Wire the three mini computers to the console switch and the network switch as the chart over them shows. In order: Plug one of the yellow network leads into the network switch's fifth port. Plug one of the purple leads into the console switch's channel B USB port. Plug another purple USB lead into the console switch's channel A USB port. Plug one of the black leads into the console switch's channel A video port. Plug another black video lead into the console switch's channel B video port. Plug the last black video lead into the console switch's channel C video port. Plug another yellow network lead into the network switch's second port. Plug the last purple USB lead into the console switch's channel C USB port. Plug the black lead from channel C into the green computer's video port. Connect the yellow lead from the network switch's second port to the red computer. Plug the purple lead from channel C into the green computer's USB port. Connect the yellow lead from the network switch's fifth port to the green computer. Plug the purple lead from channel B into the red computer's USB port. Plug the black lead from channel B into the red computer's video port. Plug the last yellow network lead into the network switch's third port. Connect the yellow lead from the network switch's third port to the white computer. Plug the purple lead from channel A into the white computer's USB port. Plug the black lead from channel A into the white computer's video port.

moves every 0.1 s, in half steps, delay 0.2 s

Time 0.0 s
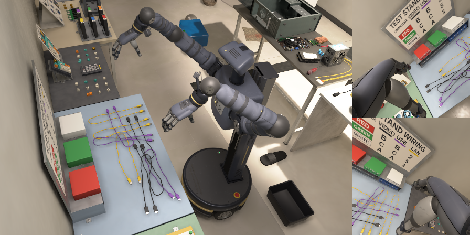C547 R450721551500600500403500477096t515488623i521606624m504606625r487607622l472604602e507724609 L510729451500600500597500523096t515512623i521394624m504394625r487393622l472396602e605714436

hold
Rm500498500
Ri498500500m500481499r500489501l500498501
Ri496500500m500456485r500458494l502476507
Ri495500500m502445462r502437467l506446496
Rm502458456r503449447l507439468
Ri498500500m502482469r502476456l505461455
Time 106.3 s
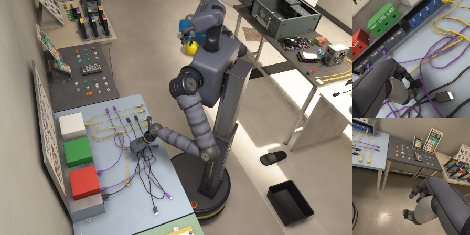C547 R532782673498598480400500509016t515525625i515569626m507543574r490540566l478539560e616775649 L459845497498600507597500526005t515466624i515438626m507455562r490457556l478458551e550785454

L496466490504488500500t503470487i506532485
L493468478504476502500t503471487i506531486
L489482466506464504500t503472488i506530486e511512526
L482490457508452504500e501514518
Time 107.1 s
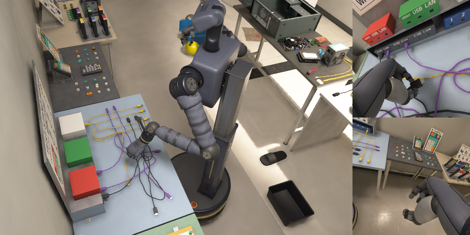C547 R532782673498598480400500509016t515525625i515569626m507543574r490540566l478539560e616775649 L454838484488598513572500570005t515466624i515438626m507455562r490457556l478458551e550788459

L478502445507436512500e469526517
L478504445505434512500e465528522
L478506447503436512500t503473489i505529487e459530524
L474506451500440510500e453530530
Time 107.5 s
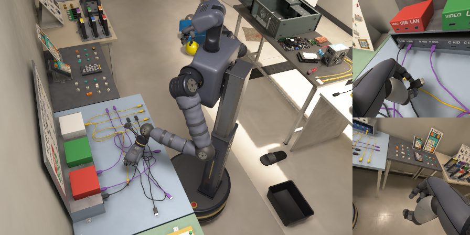C547 R532782673498598480400500509016t515525625i515569626m507543574r490540566l478539560e616775649 L448838472474596509531499595005t515467624i515438626m507455562r490457556l478458551e544793462

L474510459500444508500e445526520
L473512469498452506500e441524517
L471512479498462502500e443524524
L475510487500472500500
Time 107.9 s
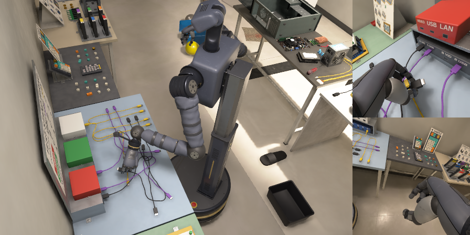C547 R532782673498598480400500509016t515525625i515569626m507543574r490540566l478539560e616775649 L443840463467594498493499600005t514466624i518438626m507455562r490457556l478458551e537798466

L482506493500480500500t506473489i503529487
L490504498
hold
hold
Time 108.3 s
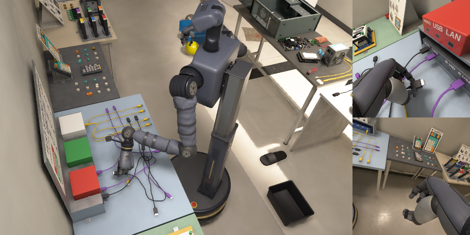C547 R532782673498598480400500509016t515525625i515569626m507543574r490540566l478539560e616775649 L438842461467594492474499597005t515467624i515438626m507455562r490457556l478458551e526802472

L502498498500500500500
L498500498
L482504495498496500500
L464506490496492498500
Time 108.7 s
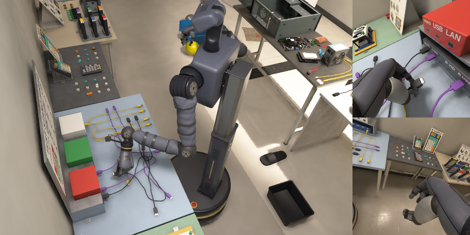C547 R532782673498598480400500509016t515525625i515569626m507543574r490540566l478539560e616775649 L438842461467594492474499597005t516467624i515438626m507455562r490457556l478458551e526802472

L449510486494488498500
L443512484496488498500
L449508486496492500500
L459504486498496500500
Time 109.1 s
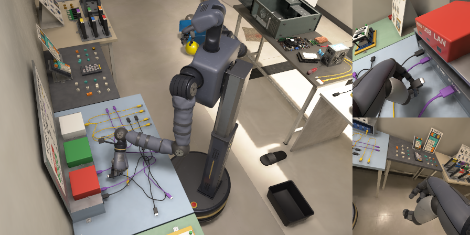C547 R532782673498598480400500509016t515525625i515569626m507543574r490540566l478539560e616775649 L428844458469594486467503594005t516467624i515438626m507455562r490457556l478458551e514804475

L474504489500498500500e470496495
L484502493500498500500
L492500496
hold
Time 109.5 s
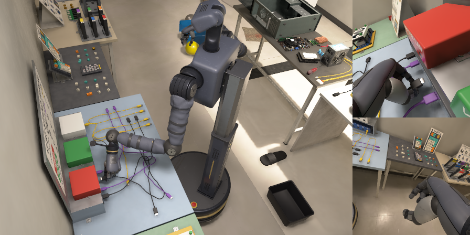C547 R532782673498598480400500509016t515525625i515569626m507543574r490540566l478539560e616775649 L422845455469594484464504593005t516467624i515438626m507455562r490457556l478458551e507803475

hold
hold
L500500500
hold
hold
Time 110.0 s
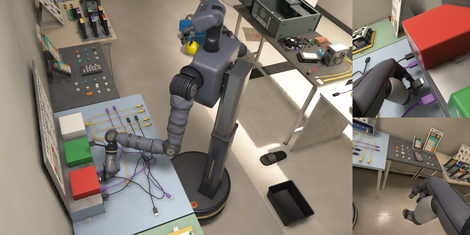C547 R532782673498598480400500509016t515525625i515569626m507543574r490540566l478539560e616775649 L421845455469594484464504593005t516467624i515438626m507455562r490457556l478458551e507803475

L496500502t502473488
L494500502
L494500500
L494500498
L494500498
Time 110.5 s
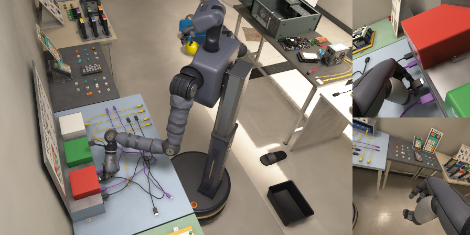C547 R532782673498598480400500509016t515525625i515569626m507543574r490540566l478539560e616775649 L420845455469594484464504593005t515466624i515438626m507455562r490457556l478458551e506803475

L494500498
L494500496
L492500496
hold
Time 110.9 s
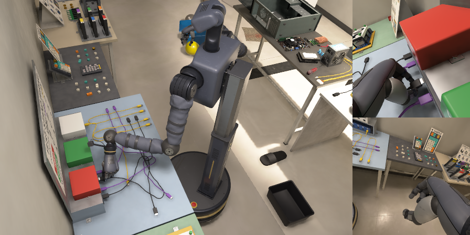C547 R532782673498598480400500509016t515525625i515569626m507543574r490540566l478539560e616775649 L420845455470594484464504593005t514466624i515438626m507455562r490457556l478458551e505803475

hold
L494498500
hold
Lt507471487i506532485
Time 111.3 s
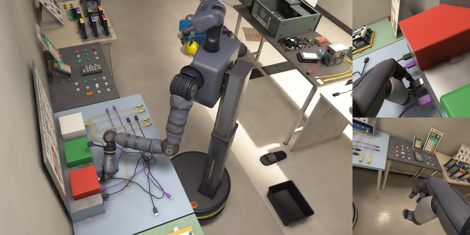C547 R532782673498598480400500509016t515525625i515569626m507543574r490540566l478539560e616775649 L420845455470594484464504593004t513466623i515438626m507455562r490457556l478458551e505803475

L492496500502500494500t507469486i507533484
L492494500503498488500
L490494500505496484500i507534484
L488494501505496484500
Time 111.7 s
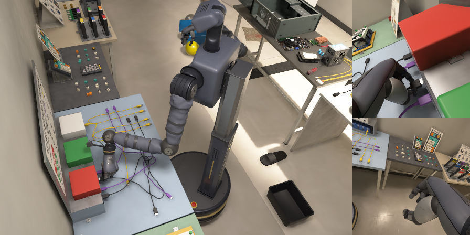C547 R532782673498598480400500509016t515525625i515569626m507543574r490540566l478539560e616775649 L420845455474595485464505593004t514466624i515438626m507455562r490457556l478458551e502803475

L488492501505498486500
L488492499503498488500
L488494499504498492500
L486498501502500494500
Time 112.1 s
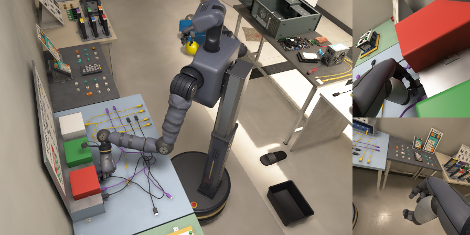C547 R532782673498598480400500509016t515525625i515569626m507543574r490540566l478539560e616775649 L419844455486598488462506592004t514466623i515437626m507455562r490457556l478458551e496802476

L484498501
L480498501
L478500499
L478500499
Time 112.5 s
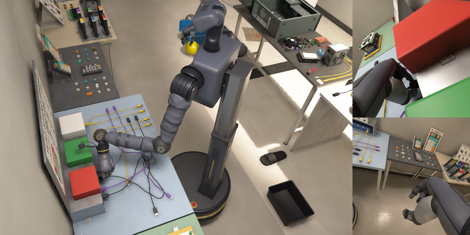C547 R532782673498598480400500509016t515525625i515569626m507543574r490540566l478539560e616775649 L418843455490599488461507592004t513465623i515437626m507455562r490457556l478458551e493801477

L476498499t508471487i507535483
L474498499t506471486i507536482
L478500499
hold
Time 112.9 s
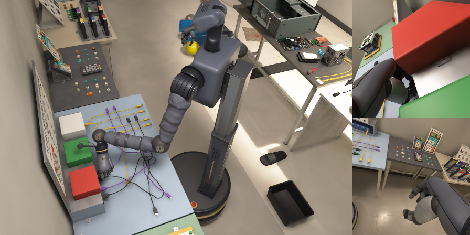C547 R532782673498598480400500509016t515525625i515569626m507543574r490540566l478539560e616775649 L417843455490599488461507592003t513464623i515436627m507455562r490457556l478458551e491800477

L482500501
hold
hold
L490500500500502502500t505479491i505529488
L496500500500500500500t502493498i502511498
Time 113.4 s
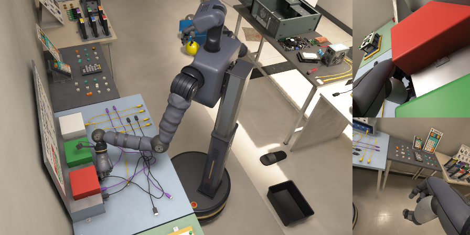C547 R532782673498598480400500509016t515525625i515569626m507543574r490540566l478539560e616775649 L416843455490599488461507592003t511463622i515435627m507455562r490457556l478458551e491800477

L498500500t500501500i499499500
L496500500t499502500i498498500
L498500500t499503500i499498499
Lt500504500i500497499
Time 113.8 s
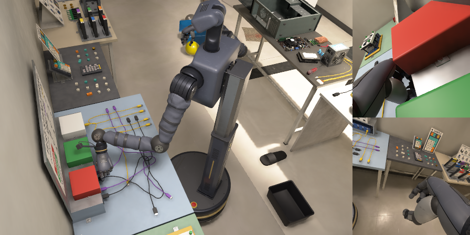C547 R532782673498598480400500509016t515525625i515569626m507543574r490540566l478539560e616775649 L416843455490599488461507592006t512464623i515432627m507455562r490457556l478458551e492801477

L504492502t501510501i500495499m500501505r500502503l500500503
L510484502500502500500t502509501i500496499m500502507r500501503l500501503
L520474505500510500500t503507501i500499499m500501508r500502506l501502506
L529464513500520500500t502504501i500502500m499500506r500501503l500502504e539502472
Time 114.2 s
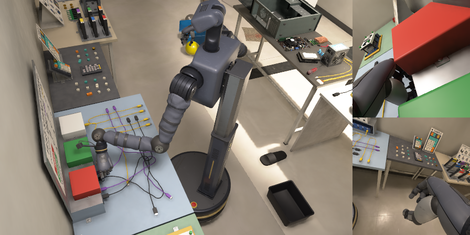C547 R532782673498598480400500509016t515525625i515569626m507543574r490540566l478539560e616775649 L417842455490599488461507592014t512471623i515428626m507456565r490458558l478459553e492801477

L541456522500532500500m499500505l500500503e556500462
L547456534500542500500i500502500m500500502r500500502l500500502e568498459
L545468566500550498500t501500500m500500502e565498471
L538480598502554496500r500500502e549500486
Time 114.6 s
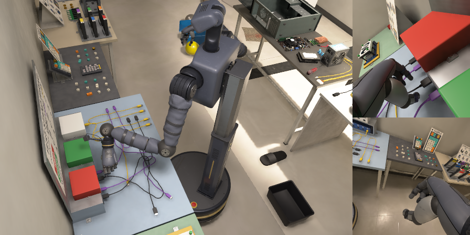C547 R532782673499598480400500509016t515525625i515569626m507543574r490540566l478539560e616775649 L425833460487599491483507598019t514477624i515429626m506457573r490459562l478460558e504801469

L527492619502554496500r500500502l500500501e530502501
L521498625504550496500e512506509
L519502627504548496500r500500502e501508516
L517504627504548496500r500501501e495508520
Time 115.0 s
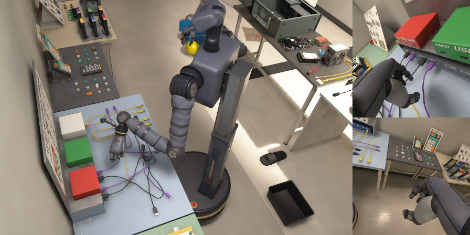C547 R532782673499598480400500509016t515525625i515569626m507543574r490540566l478539560e616775649 L432830484487599497522506597018t515476624i515429625m506457574r490459565l478460559e511801468

L517504625502548498500e489508524
L517504625502548496500e483510529
L517506627502548496500e479510533
L517508627502548496500e478510539
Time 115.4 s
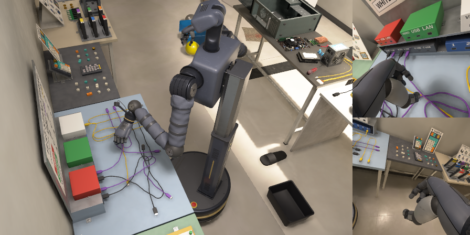C547 R532782673498598480400500509016t515525625i515569626m507543574r490540566l478539560e616775649 L437831512490599502556504583018t515476624i515429625m506457574r490460566l478460559e509803474

L517510625502548496500e478510543
L517512623502548496500e476508547
L517516617502544496500e476506547
L514522603500540496500
